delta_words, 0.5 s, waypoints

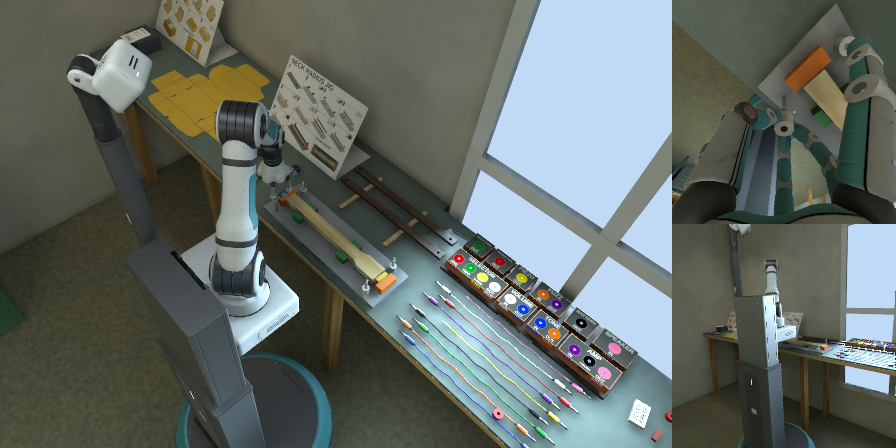R -159 1328 1186, 0 100 0, 57 0 -82, 20, tips 0 -18 146, 98 -32 140, 10 15 146, -10 14 147, -98 -32 140. Base. Camera 1446, 3 78 62, 100 -3 0

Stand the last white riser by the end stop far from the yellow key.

R down 8 near 1 close 15t500503499i500500500m499499499r502496498l500500500 B500500500
